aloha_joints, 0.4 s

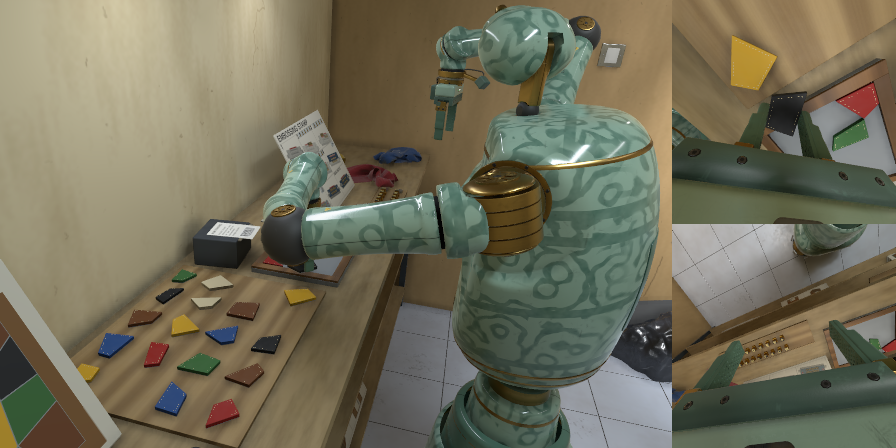R joints 29 135 -3 129 164 -94 53, 307 -362 311, 0 0 -100, 0 100 0, 110. L joints 85 18 -82 91 114 -115 -16, 494 49 62, -1 1 -100, 81 -58 -1, 38. Torso joints 279. Base. Camera 31 909 585, 38 -83 -40, -90 -43 4
[1.478, 0.319, -1.431, 1.591, 1.992, -2.007, -0.276, 0.35, 0.503, 2.355, -0.056, 2.246, 2.859, -1.646, 0.927, 1.00, 0.279, 0.000, 0.000, 0.000]

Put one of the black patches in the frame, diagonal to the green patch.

[1.457, -0.064, -1.373, 1.140, 1.892, -2.014, -0.755, 0.31, 0.504, 2.355, -0.056, 2.246, 2.861, -1.646, 0.927, 1.00, 0.279, 0.000, 0.000, 0.000]
